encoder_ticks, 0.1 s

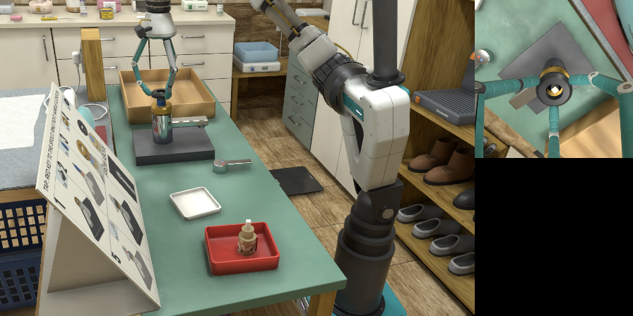R joints 153 41 -114 105 127 -92 120, 575 -190 175, 0 0 -100, 45 -89 -1, 48, tips 0 -30 198, 27 15 199, -26 16 199. Torso joints 182. Base. Camera 598 908 585, -18 -86 -48, -98 18 5
3783,2514,756,3238,3495,996,3412,48,0,-30,198,27,15,199,-26,16,199,182,0,0,2048

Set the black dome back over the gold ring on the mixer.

3779,2518,753,3250,3487,1003,3417,33,0,-16,195,6,4,193,-6,4,193,182,0,0,2048
